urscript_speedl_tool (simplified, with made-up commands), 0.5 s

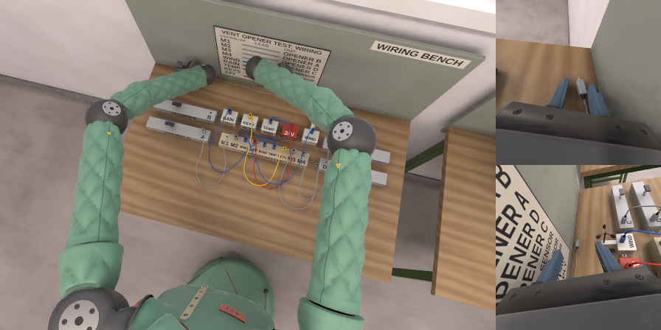R 201 1093 633, 82 57 -4, -5 0 -100, 62. L -331 1248 791, -73 57 37, 45 0 89, 36. Base. Camera 1265, 0 96 28, 100 0 0

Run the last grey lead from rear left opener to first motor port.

right: speedl(in_tool([0.000, 0.000, 0.000, 0.00, 0.00, 0.00]), a=5)
right: rq_move(112)
left: speedl(in_tool([-0.001, 0.000, -0.001, 0.00, 0.01, 0.00]), a=5)
left: rq_move(254)
set_base([0.000, 0.000, 0.000])
